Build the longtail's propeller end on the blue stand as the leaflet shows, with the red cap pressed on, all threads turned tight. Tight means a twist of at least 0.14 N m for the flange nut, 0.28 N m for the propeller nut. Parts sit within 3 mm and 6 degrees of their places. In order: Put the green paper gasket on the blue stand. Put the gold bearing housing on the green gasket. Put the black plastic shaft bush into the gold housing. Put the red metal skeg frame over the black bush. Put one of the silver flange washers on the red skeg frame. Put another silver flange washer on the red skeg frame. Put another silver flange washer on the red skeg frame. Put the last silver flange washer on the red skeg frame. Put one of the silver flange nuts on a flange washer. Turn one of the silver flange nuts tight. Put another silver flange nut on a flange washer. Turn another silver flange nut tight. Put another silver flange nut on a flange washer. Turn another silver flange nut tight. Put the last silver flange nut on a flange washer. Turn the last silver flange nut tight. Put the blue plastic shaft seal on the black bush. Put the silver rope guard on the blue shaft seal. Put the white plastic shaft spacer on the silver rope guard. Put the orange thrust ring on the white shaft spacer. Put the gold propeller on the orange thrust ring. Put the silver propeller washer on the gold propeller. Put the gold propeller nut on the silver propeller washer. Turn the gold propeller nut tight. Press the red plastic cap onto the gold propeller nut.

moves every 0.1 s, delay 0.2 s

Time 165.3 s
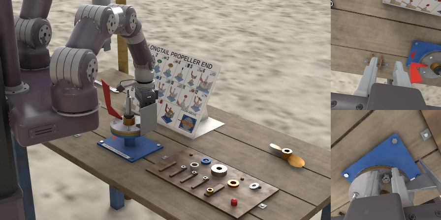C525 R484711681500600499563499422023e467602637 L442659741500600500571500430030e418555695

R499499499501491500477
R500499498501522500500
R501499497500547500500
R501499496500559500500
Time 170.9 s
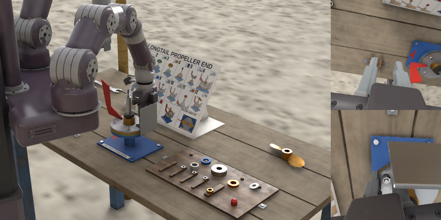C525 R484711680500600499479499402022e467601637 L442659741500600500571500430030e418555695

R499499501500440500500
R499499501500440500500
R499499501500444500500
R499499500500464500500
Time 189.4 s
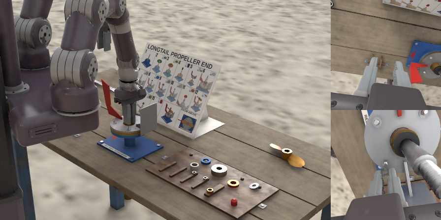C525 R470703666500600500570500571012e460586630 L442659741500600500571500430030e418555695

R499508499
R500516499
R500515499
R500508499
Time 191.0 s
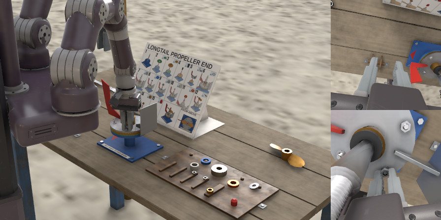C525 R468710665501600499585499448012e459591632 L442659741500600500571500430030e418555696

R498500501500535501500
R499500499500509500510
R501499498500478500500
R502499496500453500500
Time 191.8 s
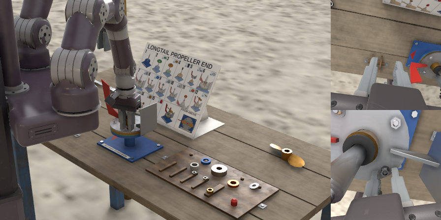C525 R469710665500600500600500493022e459591632 L442659741500600500571500430030e418555695

R504499500500440500500
R503499501500443499500
R502499501500464499500
R500499499500491500478
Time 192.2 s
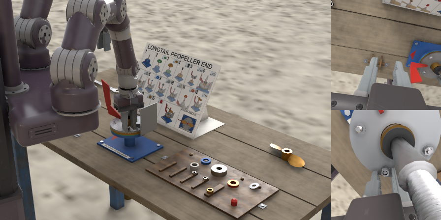C525 R470710665500600499577500564022e460591632 L442659741500600500571500430030e418555695

R498499497500523500500
R497499496500547500500
R496499497500558500500
R495499498500560500500
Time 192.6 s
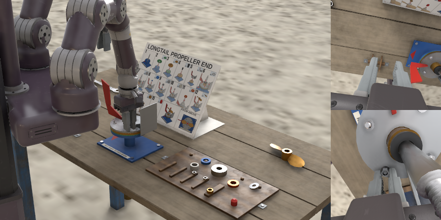C525 R469710665500600499594500534014e460591633 L442659741500600500571500430030e418555695

R495499499500561500500
R495499500500561500500
R496499501500560500500
R497499501501556500500
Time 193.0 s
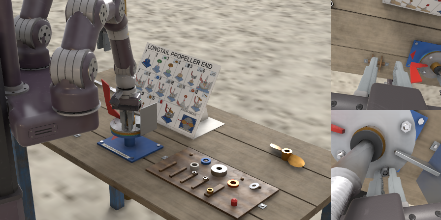C525 R468710665501600499585499448014e459591633 L442659741500600500571500430030e418555695

R498499501501536500500
R499499499500510500510
R501499498500478500508
R502499496500452500500
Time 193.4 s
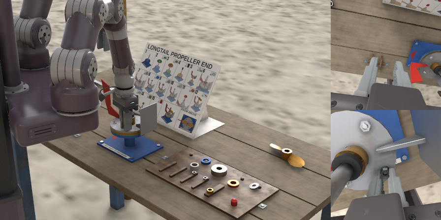C525 R467710666501600499561499421024e458591633 L442659741500600500571500430030e418555695

R503499496501441500500
R504499497500440500500
R504499498500440500500
R504500499500439500500
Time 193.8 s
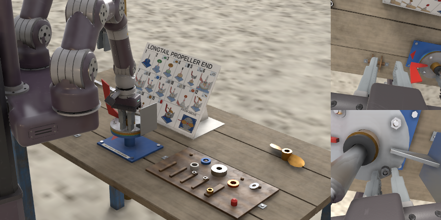C525 R468710665500600499598499482022e459591633 L442659741500600500571500430030e418555695

R504500500500439500500
R503499501500444500500
R502499500500465500500
R500499499500490500478
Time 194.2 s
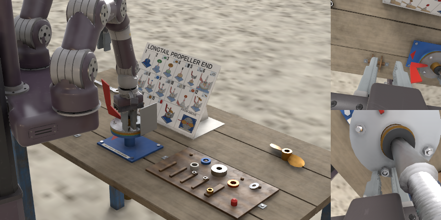C525 R470710665500600499573501568022e460591633 L442659741500600500571500430030e418555695

R498499498500522500500e498502497 Le500501502
R497499497501547500500
R496499497501559500500
R495499498500561500500
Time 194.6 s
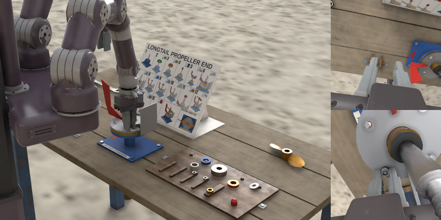C525 R470710665500600500594500534014e460592632 L442659741500600500571500430030e418555696

R495499500499560500500
R495499501500560501500
R496499501501561501500
R496499501501557500500
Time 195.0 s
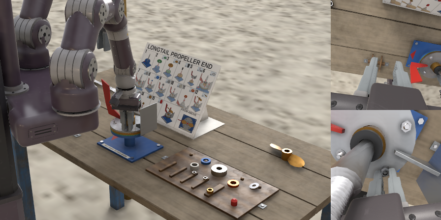C525 R468710665500600499586499449012e459591633 L442659741500600500571500430030e418555696

R498499501500536500500
R499499499500509501510
R501499498501477500500
R502499496501453500500
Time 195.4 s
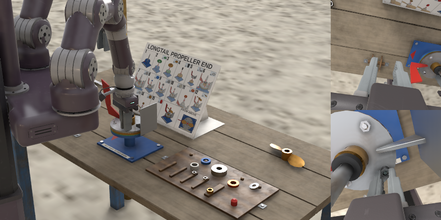C525 R467710666500600499561499421022e458592633 L442659741500600500571500430030e418555696

R503499496500442500500
R504500497500440500500
R504500498500439500500
R504499499500439500500
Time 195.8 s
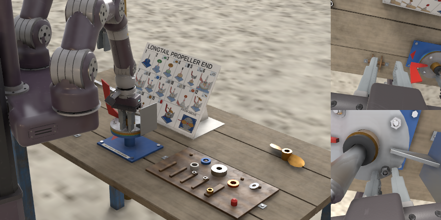C525 R469710665500600499600500493022e459591632 L442659741500600500571500430030e418555696

R504499500501440499500
R503499501501444499500
R502499500500464500500
R500499499500490500478
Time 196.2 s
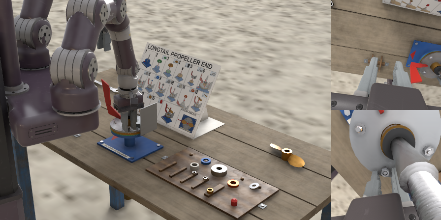C525 R470710665500600500577500563022e460591632 L442659741500600500571500430030e418555696

R498499498500522500500
R497499497500547500500
R496499497500559500500
R495499498500561500500
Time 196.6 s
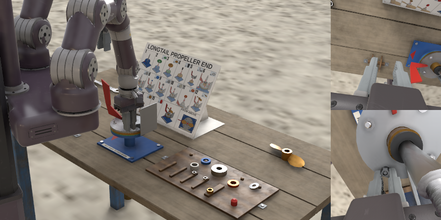C525 R470710665500600500590500545014e460591632 L442659741500600500571500430030e418555696

R495499499500561500500
R495499500500560500500
R496499501500560501500
R497499502500556501500
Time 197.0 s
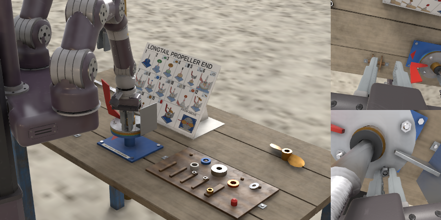C525 R468710665501600499591499458014e459591633 L442659741500600500571500430030e418555696

R498499501500536500500
R499499500501514500500
hold
hold
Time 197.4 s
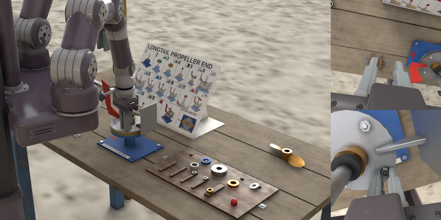C525 R467710666500600499556499417014e458591633 L442659741500600500571500430030e418555696

R501499497500475500510
R503498496501450500509
R504498496501440500500
R504499497500440499500
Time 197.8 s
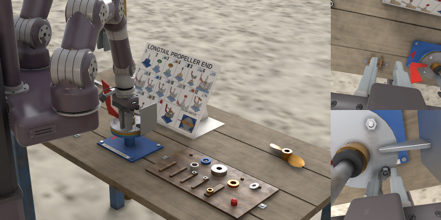C525 R468710665500600499587500451023e459591633 L442659741500600500571500430030e418555696

R504499498500440499500
R504499499500440500500
R503499500500439500500
R503500501500443500500
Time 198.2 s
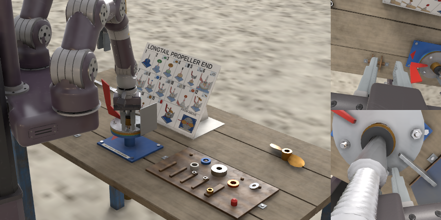C525 R469710665500600499597500526023e460591633 L442659741500600500571500430030e418555696

R502500500500464500500
R500499499501491500478
R498499498501523500500
R497499497500548500500e497501497 Le501501501
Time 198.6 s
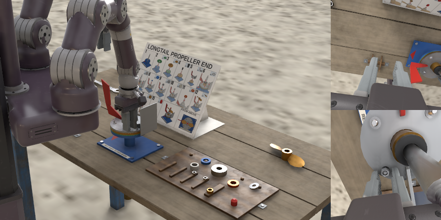C525 R470710665500600500573500568014e461591633 L442659741500600500571500430030e418555696

R496499497500558500500
R495499498500560500500
R495499499500561500500
R495499500500561501500
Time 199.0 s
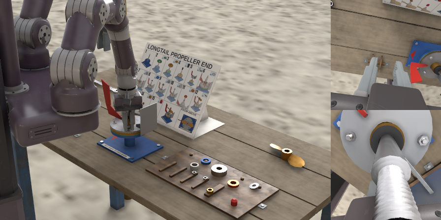C525 R469710665501600500600499502012e459591632 L442659741500600500571500430030e418555696

R496499501500560501500
R496499502500556500500
R498499501500536500500
R499499499501509500510
